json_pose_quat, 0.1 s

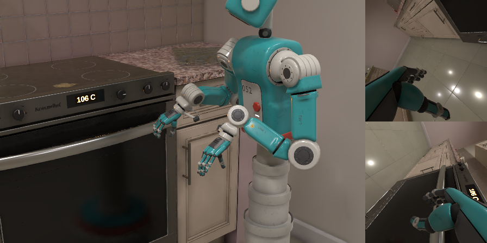R 238 -262 780, 8 -26 -96, 100 -2 8, 36, tips 10 11 83, 14 56 83, 3 58 83, -8 58 80, -19 59 72. L 254 46 776, 0 0 -100, -100 0 0, 63, tips 10 8 81, 14 -69 82, 3 -70 83, -8 -70 80, -19 -69 68. Camera 939 1090 1314, -47 -83 -30, -87 50 -1
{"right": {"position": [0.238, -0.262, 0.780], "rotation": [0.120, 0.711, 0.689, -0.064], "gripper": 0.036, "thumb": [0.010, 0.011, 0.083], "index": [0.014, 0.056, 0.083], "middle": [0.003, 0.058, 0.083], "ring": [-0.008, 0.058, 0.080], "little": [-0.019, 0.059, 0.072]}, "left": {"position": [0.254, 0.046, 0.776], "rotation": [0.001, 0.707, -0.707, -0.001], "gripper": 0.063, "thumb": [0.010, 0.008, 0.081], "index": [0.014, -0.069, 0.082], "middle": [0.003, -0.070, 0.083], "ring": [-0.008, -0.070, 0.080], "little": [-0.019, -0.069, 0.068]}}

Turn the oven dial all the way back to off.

{"right": {"position": [0.260, -0.272, 0.791], "rotation": [0.190, 0.711, 0.670, -0.099], "gripper": 0.043, "thumb": [0.010, 0.004, 0.082], "index": [0.014, 0.058, 0.083], "middle": [0.003, 0.057, 0.082]}, "left": {"position": [0.253, 0.081, 0.776], "rotation": [0.000, 0.707, -0.707, -0.001]}}
